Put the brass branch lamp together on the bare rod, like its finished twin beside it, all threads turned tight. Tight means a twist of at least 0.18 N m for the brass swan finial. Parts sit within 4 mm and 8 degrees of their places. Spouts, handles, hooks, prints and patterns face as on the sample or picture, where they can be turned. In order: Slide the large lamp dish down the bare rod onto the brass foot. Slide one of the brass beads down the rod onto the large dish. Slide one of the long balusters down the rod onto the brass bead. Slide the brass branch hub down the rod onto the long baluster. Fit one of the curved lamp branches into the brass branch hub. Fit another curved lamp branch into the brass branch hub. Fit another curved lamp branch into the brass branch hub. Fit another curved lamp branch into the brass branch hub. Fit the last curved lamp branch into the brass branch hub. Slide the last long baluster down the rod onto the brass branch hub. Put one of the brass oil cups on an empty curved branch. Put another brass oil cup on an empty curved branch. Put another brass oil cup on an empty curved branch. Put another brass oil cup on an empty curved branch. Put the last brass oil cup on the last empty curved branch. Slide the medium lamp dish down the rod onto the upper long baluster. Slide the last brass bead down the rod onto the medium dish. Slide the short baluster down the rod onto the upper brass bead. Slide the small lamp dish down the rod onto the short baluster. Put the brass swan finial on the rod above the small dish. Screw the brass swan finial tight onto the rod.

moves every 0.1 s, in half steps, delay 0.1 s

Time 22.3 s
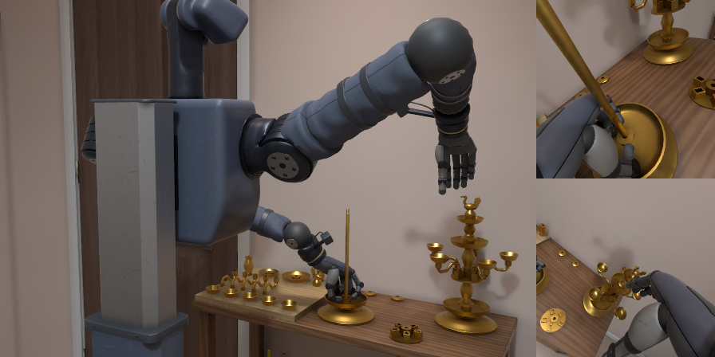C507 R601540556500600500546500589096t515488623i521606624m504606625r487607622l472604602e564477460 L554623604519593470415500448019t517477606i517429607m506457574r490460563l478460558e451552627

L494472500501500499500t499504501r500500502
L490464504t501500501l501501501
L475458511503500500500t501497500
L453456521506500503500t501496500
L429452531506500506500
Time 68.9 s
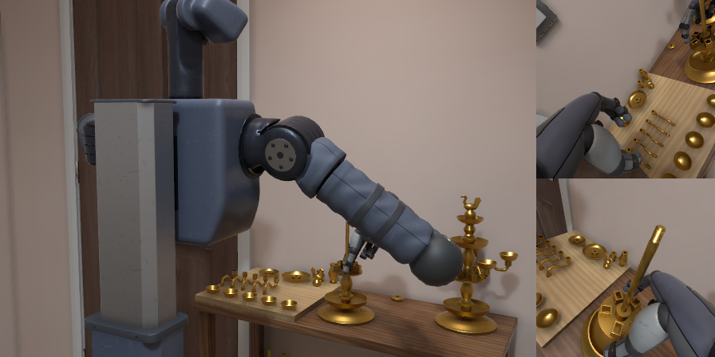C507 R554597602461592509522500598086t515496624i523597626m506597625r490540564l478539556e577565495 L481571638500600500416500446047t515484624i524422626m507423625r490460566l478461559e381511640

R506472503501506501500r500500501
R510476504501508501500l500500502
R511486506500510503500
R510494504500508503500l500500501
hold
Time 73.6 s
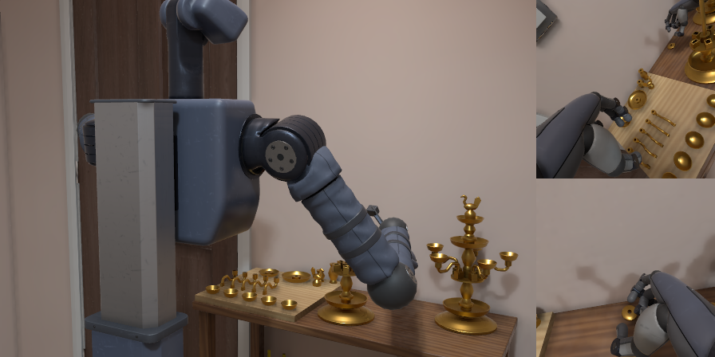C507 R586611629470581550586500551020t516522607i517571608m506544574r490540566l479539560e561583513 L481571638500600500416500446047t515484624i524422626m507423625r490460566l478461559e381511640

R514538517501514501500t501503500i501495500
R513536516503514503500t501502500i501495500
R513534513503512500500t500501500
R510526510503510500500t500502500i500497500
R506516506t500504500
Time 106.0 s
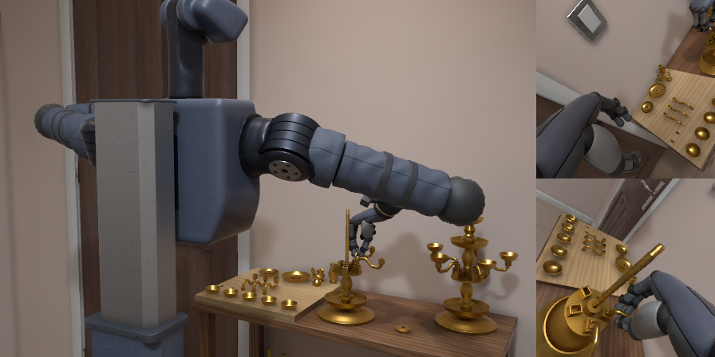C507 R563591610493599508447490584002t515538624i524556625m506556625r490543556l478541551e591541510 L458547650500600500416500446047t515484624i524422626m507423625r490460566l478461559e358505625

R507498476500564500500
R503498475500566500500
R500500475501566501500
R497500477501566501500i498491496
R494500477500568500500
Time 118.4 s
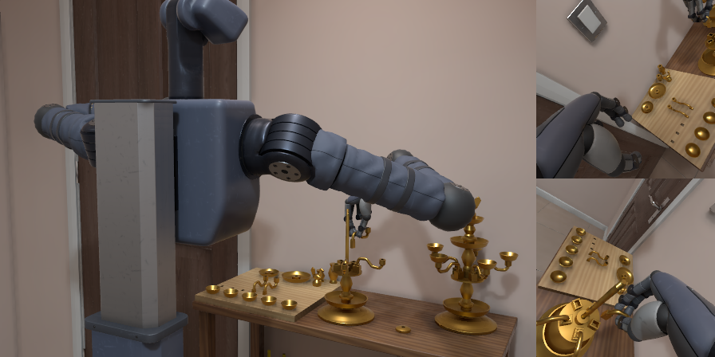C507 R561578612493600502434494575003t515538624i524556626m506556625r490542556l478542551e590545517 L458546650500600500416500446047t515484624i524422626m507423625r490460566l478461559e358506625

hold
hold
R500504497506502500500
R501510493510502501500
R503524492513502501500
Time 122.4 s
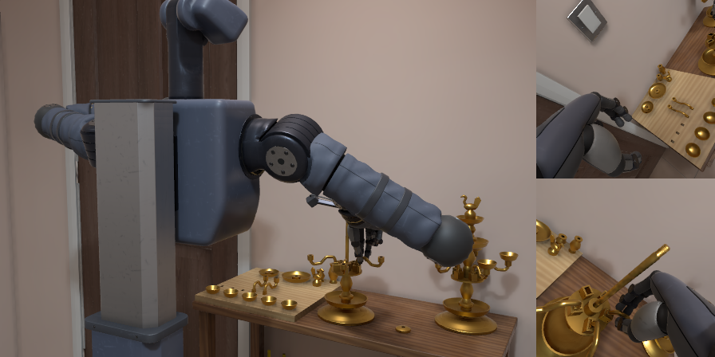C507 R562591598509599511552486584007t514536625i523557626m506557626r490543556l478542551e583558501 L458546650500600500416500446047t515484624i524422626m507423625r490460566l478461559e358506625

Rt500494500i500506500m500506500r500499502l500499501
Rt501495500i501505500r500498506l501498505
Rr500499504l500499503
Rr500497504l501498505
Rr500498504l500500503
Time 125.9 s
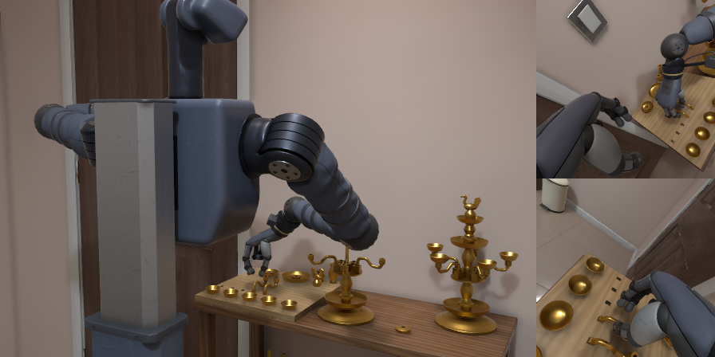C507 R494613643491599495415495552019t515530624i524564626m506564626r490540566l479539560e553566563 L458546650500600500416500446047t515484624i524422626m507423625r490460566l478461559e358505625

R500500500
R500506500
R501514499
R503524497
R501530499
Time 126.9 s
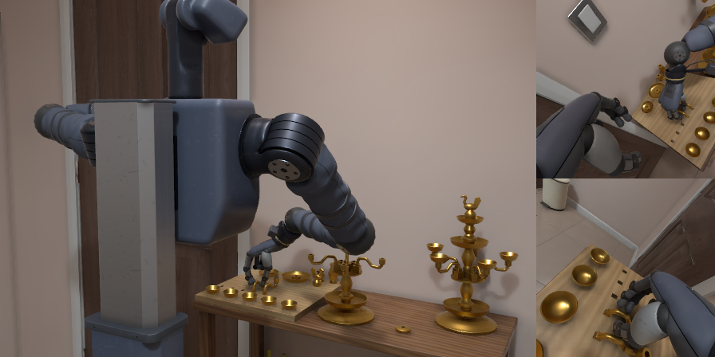C507 R495621643491599495415495552019t515530624i524564626m506564626r490540566l479539560e551568563 L458546650500600500416500446047t515484624i524422626m507423625r490460566l478461559e358505625

Rt500505500i500494500m500494500
hold
Rt500505500i500493500m500494500
Rt500505500i500493500m500494500
Rt500505500i500493500m500494500
Rt500500499i500497499m500496500
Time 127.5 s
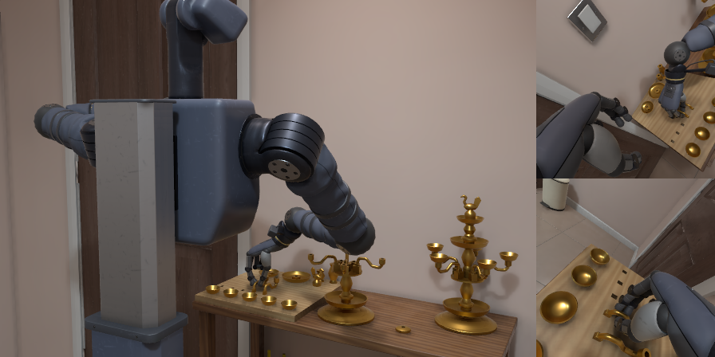C507 R494621643491599495415495552005t515535625i524556627m506556626r490540566l479539560e551568563 L458546650500600500416500446047t515484624i524422626m507423625r490460566l478461559e358505625

Rt500506498i499495498m500497498l500500499
Rt501513495i498493496m499495496r500500497l500500498
Rt502519493i498493496m499494496l501500497
Rt502518494r500500497
Ri498492497r500500497l501500497
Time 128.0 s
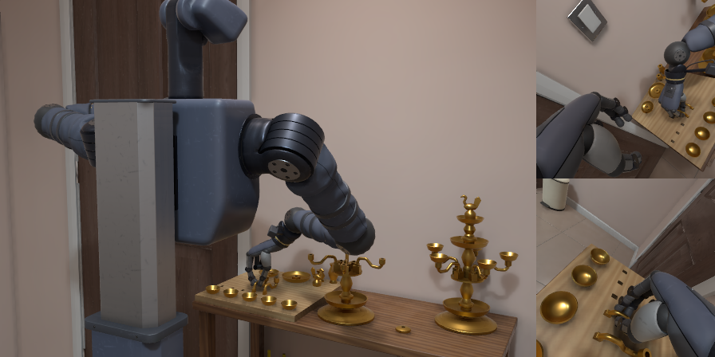C507 R494621643491599495415495552003t515537624i524554626m506554625r490540563l479539557e551568563 L458547650500600500416500446047t515484624i524422626m507423625r490460566l478461559e358505625

Rt502515495i498491497r500500497
Rr500500497l500500498
Rr500500497l500500498
hold
R500498500503500500500r500501498l500501498
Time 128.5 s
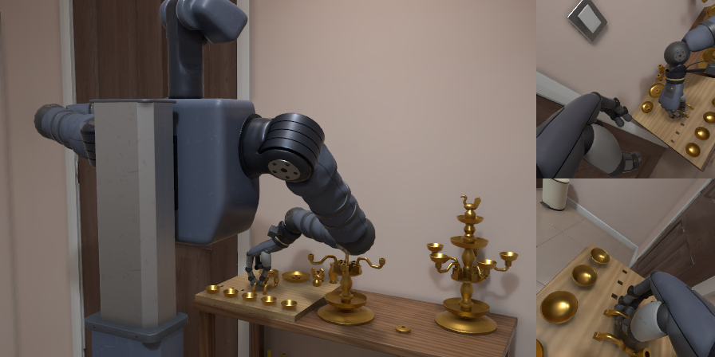C507 R494621643491599495415495552003t515537624i524555626m506555625r491540559l479539554e551568562 L458546650500600500416500446047t515484624i524422626m507423625r490460566l478461559e358505625

R499496499504502499500
R500492497506502497500
R500486497r499501499l500501499
R500482497
R500480500
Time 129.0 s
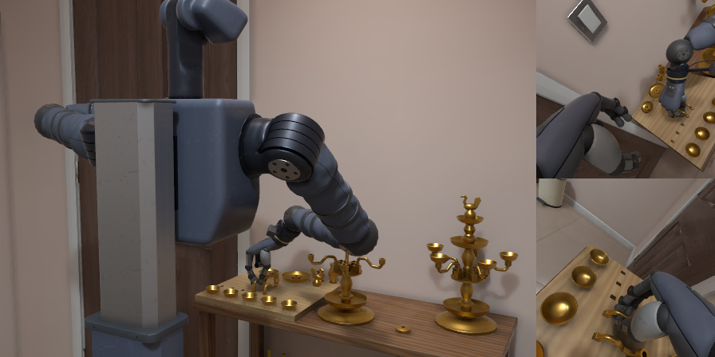C507 R494619642492600498415494553003t515537624i524554626m506555625r490541557l479541552e553569561 L458546650500600500416500446047t515484624i524422626m507423625r490460566l478461559e358505625

R499478501r500501499l500501499
R496468501
R489456506
R472444517
R459436532
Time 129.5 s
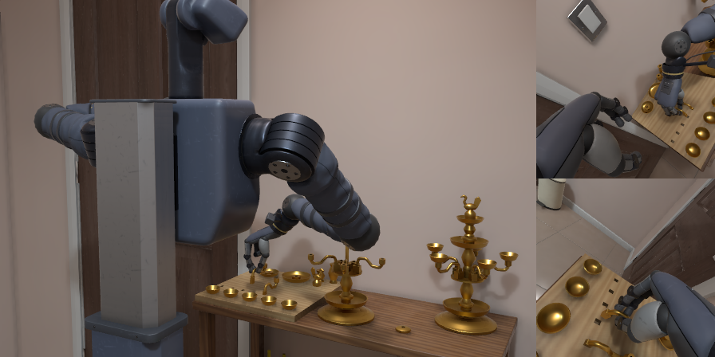C507 R493610644492600498415494553003t515537624i524554626m506555625r490542556l478542551e554566563 L458546650500600500416500446047t515484624i524422626m507423625r490460566l478461559e358505625

R460440551
R477448568
R513454581501502499500
R547456581500506497500
R571446562503510497500i497490496r500501499
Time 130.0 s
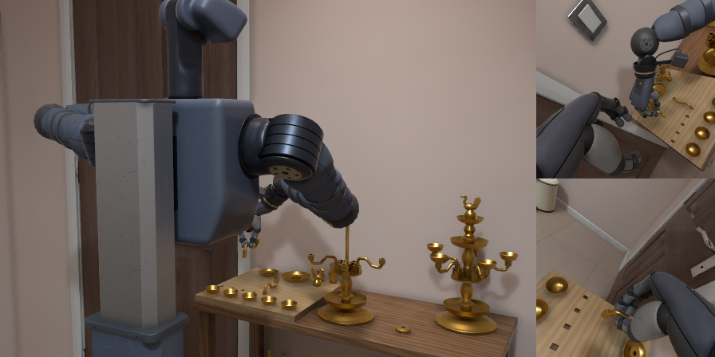C507 R489595661493600498416495553003t515537624i524554626m506555625r490542556l478542551e544556577 L458547650500600500416500446047t515484624i524422626m507423625r490460566l478461559e358505625

R583438533503512497500
R593440495501514496500e565470480
R599450461501512496500
R599464438503510497500
R593478424503510497500
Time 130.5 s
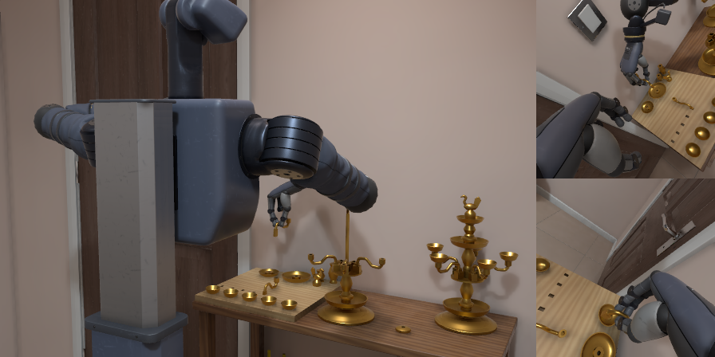C507 R513580662496600501422497562003t515537624i524554626m506555625r490543556l478542551e555546576 L458547650500600500416500446047t515484624i524422626m507423625r490460566l478461559e358505625

R588484418500510497500
R584490414500508497500
R582492410500506497500
R582494407499506499500e562496404
R582496407499506499500
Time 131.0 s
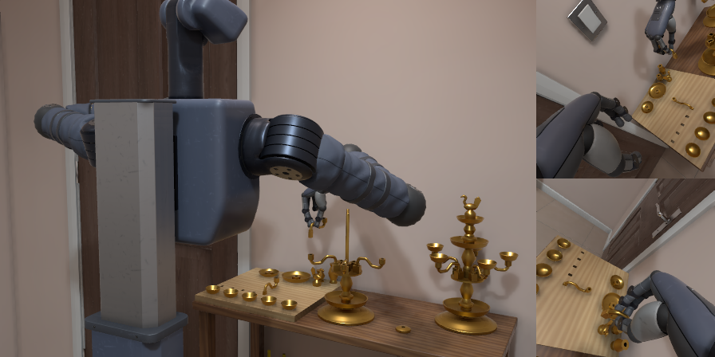C507 R537577639499600503427498569003t515537624i524554626m506555625r490543555l478542551e576550552 L458547650500600500416500446047t515484624i524422626m507423625r490460566l478461559e358505625

R578498408499506499500
R572498414499506499500
R565498424500506497500
R550502442
R531506463
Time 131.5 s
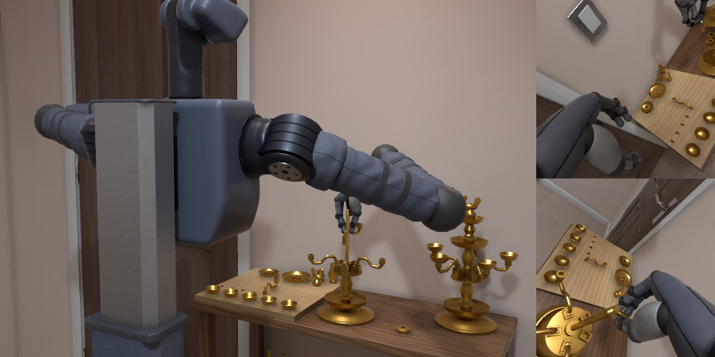C507 R557576615501600503431499573003t515537624i524554626m506555625r490543555l478542551e588547525 L458546650500600500416500446047t515484624i524422626m507423625r490460566l478461559e358505625

R516510482
R507508493499502499500
R503504497
hold
hold
R500500500
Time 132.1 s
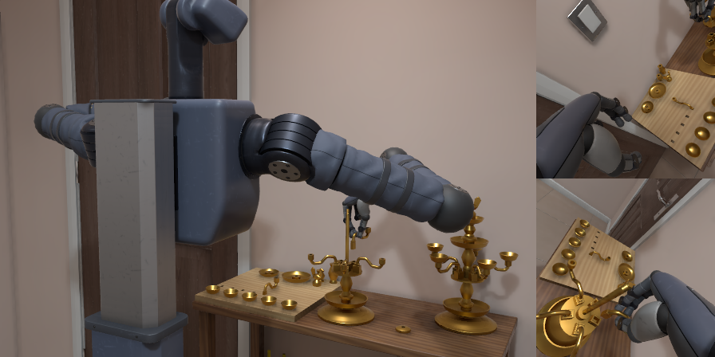C507 R561578611502600502432500573003t515537624i524554626m506555625r490543555l478542551e589546518 L458546650500600500416500446047t515484624i524422626m507423625r490460566l478461559e358505625

R500502500501500501500
R503506497504502501500
R506514494504506501500
R503528494506506503500
R501536499507506501500
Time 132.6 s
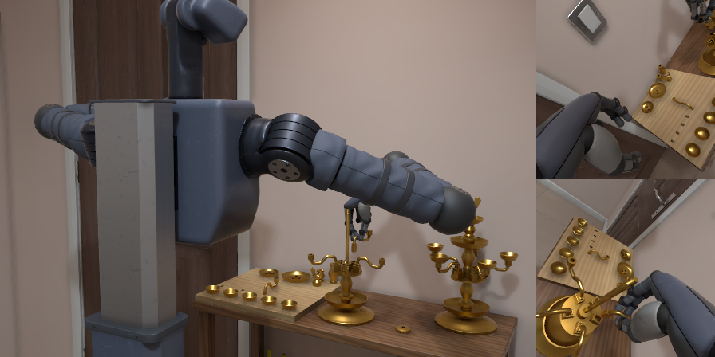C507 R561581611501600505434497575003t515537624i524554626m506555625r490543555l478542551e589546516 L458546650500600500416500446047t515484624i524422626m507423625r490460566l478461559e358505625

R501528499
R500518500
R500512500
R500510500
hold
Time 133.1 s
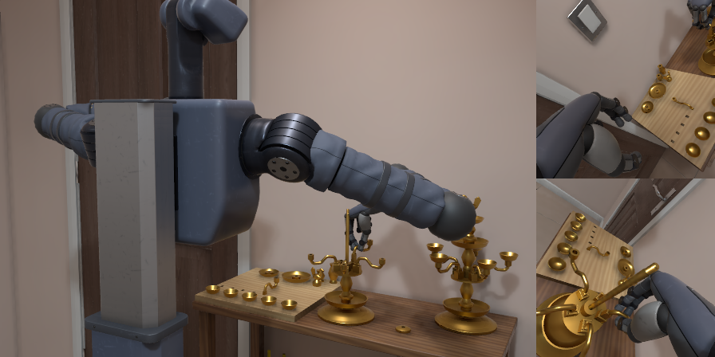C507 R561587611500600507436495576003t515537624i524554626m506555625r490543555l478542551e588548513 L458547650500600500416500446047t515484624i524422626m507423625r490460566l478461559e358505625

hold
hold
R500506500
R500512500
R500514500
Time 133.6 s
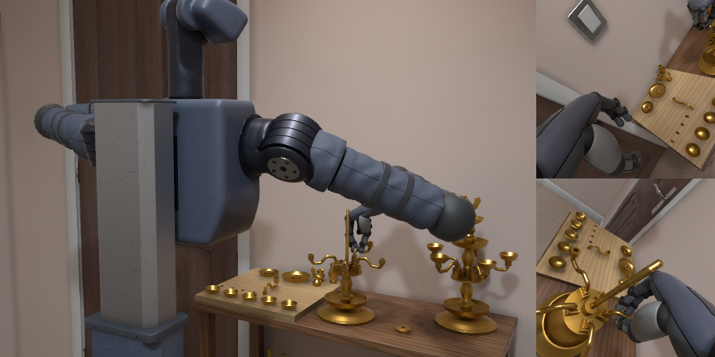C507 R562588611501600507436495576003t515537624i524554626m506555625r490543555l478542551e588549513 L458546650500600500416500446047t515484624i524422626m507423625r490460566l478461559e358505625

R499514501
hold
hold
R500498500
hold
hold
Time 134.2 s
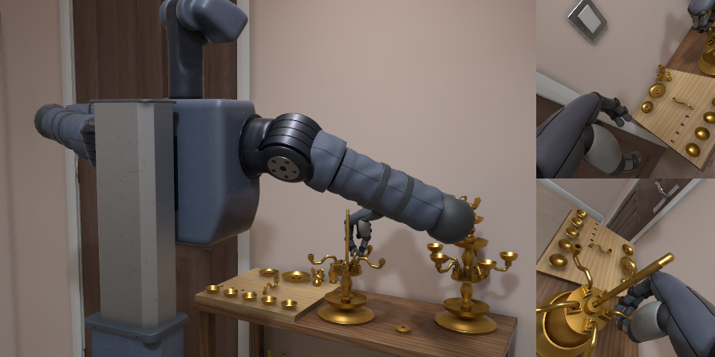C507 R561591611501600507436495576003t515537624i524554626m506555625r490543555l478542551e588550513 L458546650500600500416500446047t515484624i524422626m507423625r490460566l478461559e358505625

Re493514501
Re482536504
Re473550507
Re469554508
Re465554513
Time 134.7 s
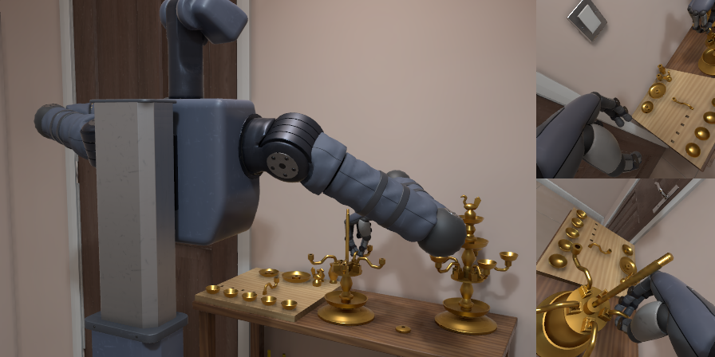C507 R561591611500600507436495576003t515537624i524554626m506555625r490543555l478542551e584556514 L458546650500600500416500446047t515484624i524422626m507423625r490460566l478461559e358505625

Re462554515
Re459552521
Re456552524
Re462540521
hold
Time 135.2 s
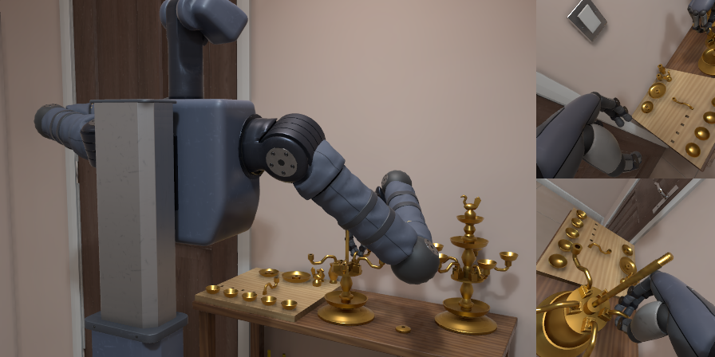C507 R561591611500600507436494576003t515537624i524554626m506555625r490543555l478542551e574571518 L458547650500600500416500446047t515484624i524422626m507423625r490460566l478461559e358505625

hold
hold
Rt501508497i499495498m500497498
R500500500t500501500i500499500m500499500
Rt500499500i500502500m500501500
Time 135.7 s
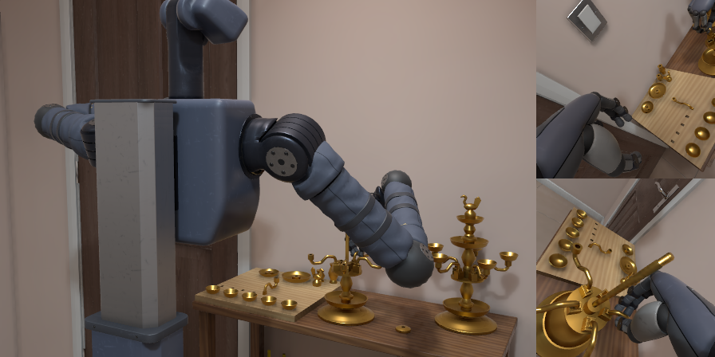C507 R561591611500600507436495576004t515536624i524554626m506555625r490543555l478542551e571574519 L458546650500600500416500446047t515484624i524422626m507423625r490460566l478461559e358505625

Rt500498500i500503500m500503500
Rt500497500i500504500m500504500
Rt500494500i500509500m500507500r500499502l500499501
Rt500496500i500507500r500498506l501497503
Rr500499504l501498505
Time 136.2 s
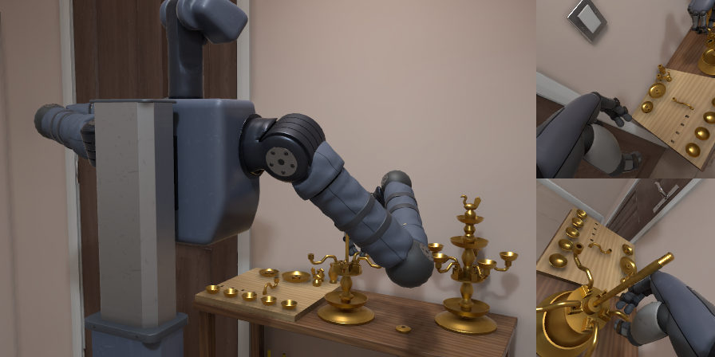C507 R561591611500600507436495576016t514531624i524562626m506562626r490542557l478541551e571574519 L458546650500600500416500446047t515484624i524422626m507423625r490460566l478461559e358505625

Rr500497504
Ri500500499r500498504l500500502
R500494500l500500502
R500482500
R494472506499498501500r500500502l500500502
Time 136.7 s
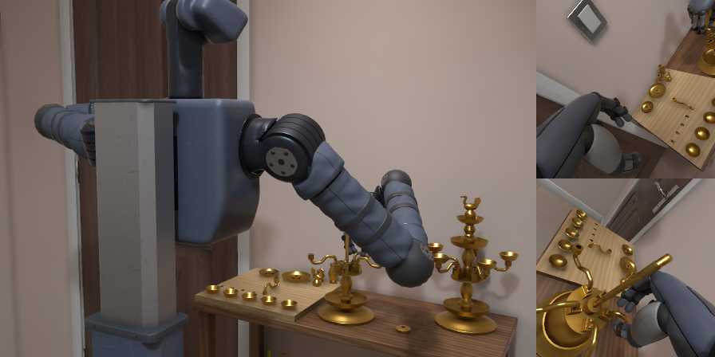C507 R561590611500600507436495576019t515530624i524564625m506564626r490539564l479539557e571573519 L458546650500600500416500446047t515484624i524422626m507423625r490460566l478461559e358505625

R483466520499494501500r500501501
R463466537497490503500r500501501l500500502
R438464554496484504500r500501501
R415466556494482506500
R398472545494482506500e464498581
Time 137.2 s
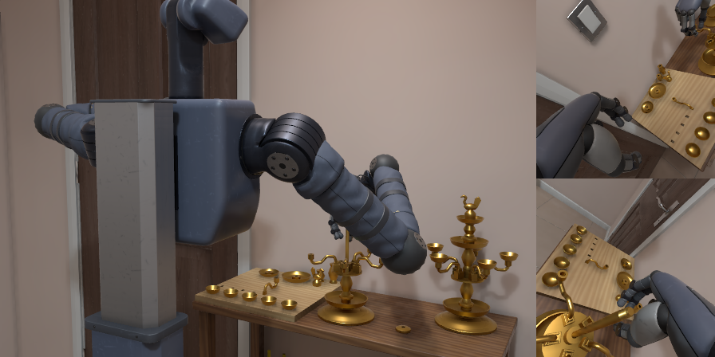C507 R551580620497600504429495570019t515530624i524564625m506564626r490540566l478539559e571571532 L459546650500600500416500446047t515484624i524422626m507423625r490460566l478461559e358505625

R387484528494484506500
R381494511496486504500
R381508500497486503500
R384522494497488503500
R393542497496490504500
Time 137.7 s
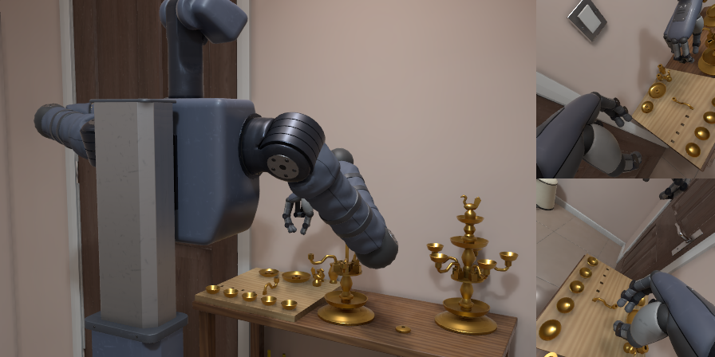C507 R519579625493600499419495559019t515530624i524564625m506564626r490540566l478539559e561572548 L458546650500600500416500446047t515484624i524422626m507423625r490460566l478461559e358505625

R407564505497490503500
R432584520497492503500
R463598537500494503500
R489598545500496503500e489502511
R506586548
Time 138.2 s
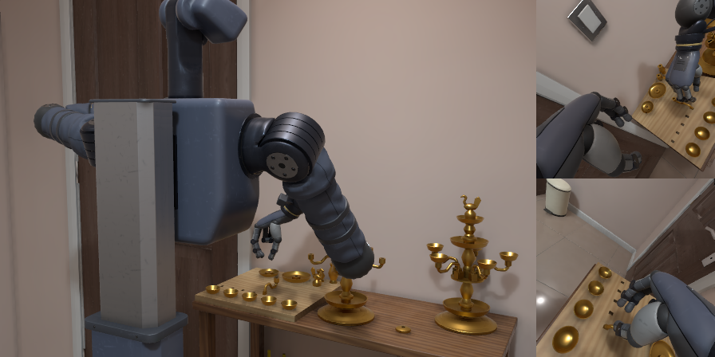C507 R500600630491599495415495553019t515530624i524564625m506564626r490540566l478539559e549579551 L458546650500600500416500446047t515484624i524422626m507423625r490460566l478461559e358505625

R515566541
R510542527
R506520514501500499500
R503506506
hold
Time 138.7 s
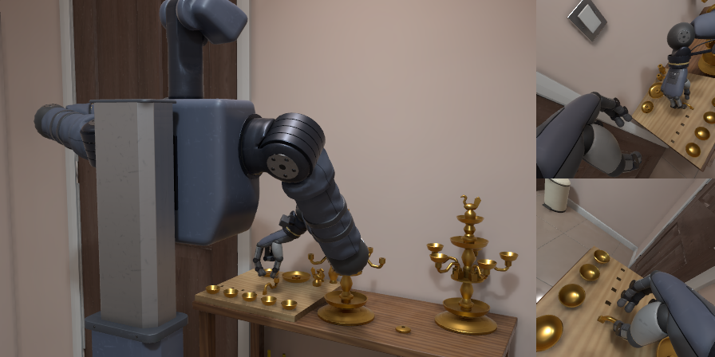C507 R502613638491599495415495552019t515530624i524564625m506564626r490540566l478539559e546578555 L458546650500600500416500446047t515484624i524422626m507423625r490460566l478461559e358505625

hold
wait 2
R501508499
R501518499
R501526499
R501530499
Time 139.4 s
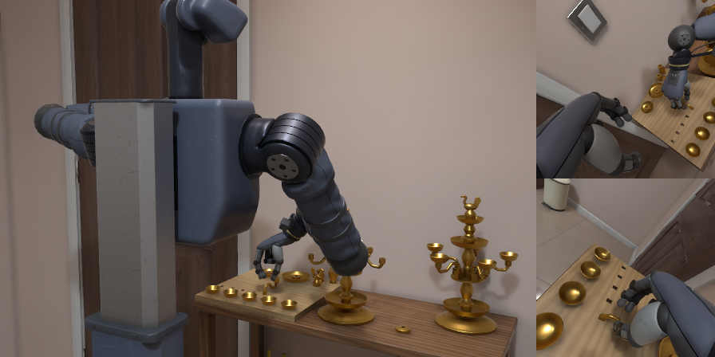C507 R502616638491599495415495552019t515530624i524564625m506564626r490540566l478539559e546578554 L458546650500600500416500446047t515484624i524422626m507423625r490460566l478461559e358505625

R500526500
R500518500
hold
hold
R500500500t500504500i500497500m500495499
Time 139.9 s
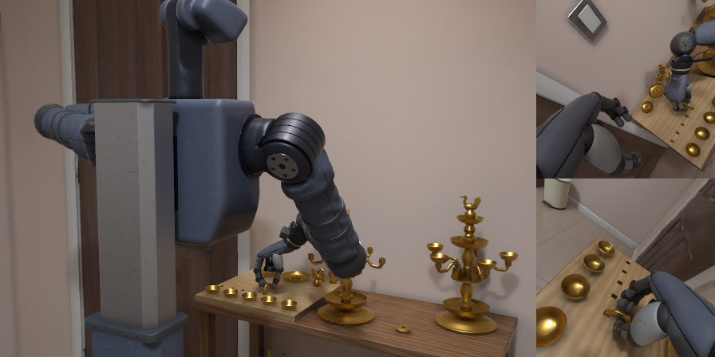C507 R502621638491599495415495552019t515530624i524564625m506564626r490540566l478539559e545579554 L458546650500600500416500446047t515484624i524422626m507423625r490460566l478461559e358505625

Rt500505500i500496500
Rt500505500i500496500m500495500
Rt500504500i500496500m500496500
Rt500504500i500496500m500496500
Rt500504500i500496500m500495500
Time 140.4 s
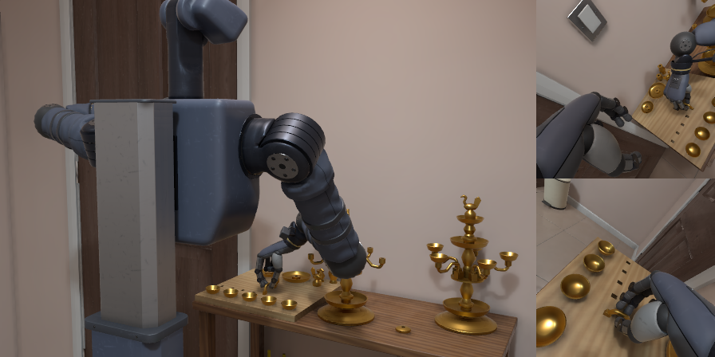C507 R502621638491600495415495552007t515536624i524559625m506557625r490540566l478539559e545580554 L458546650500600500416500446047t515484624i524422626m507423625r490460566l478461559e358505625

Rt501500500i500496500m500501500
Ri500495500m500501499
Rt501506498i499499499m500496498
Rt501513496i499497498m500493498r500500498l501500498
Rt501518494i498494497m499492497r500500497
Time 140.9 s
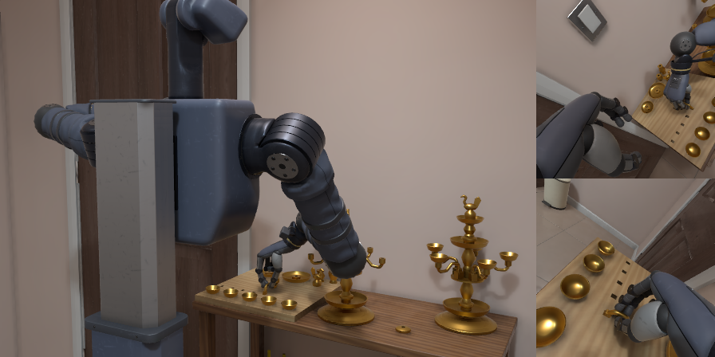C507 R502621638491599495415495552005t515536625i524556625m507556625r490540566l478539559e545579554 L458547650500600500416500446047t515484624i524422626m507423625r490460566l478461559e358505625

Rm499492497l501501497
Rm499492496r500500497
Rr500500497l500500498
Rr500500497l500500498
Rr500500497l500500498
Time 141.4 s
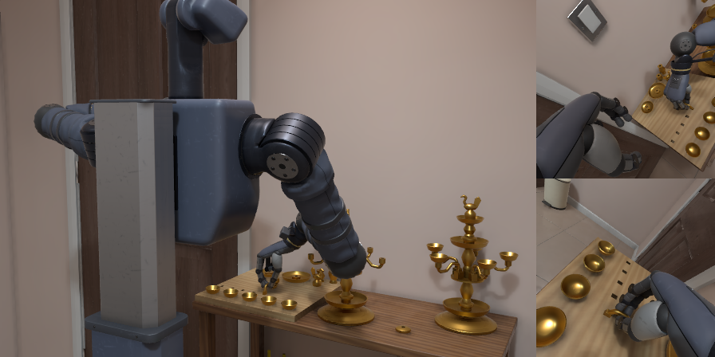C507 R502621638491599495415495552003t515538624i523556625m506555625r491540561l479540555e545580554 L458546650500600500416500446047t515484624i524422626m507423625r490460566l478461559e358505625

hold
Rr499501497l500501498
R499496499504500499500
R499494499506500497500
R499488499r500501499l500501498
R500484497
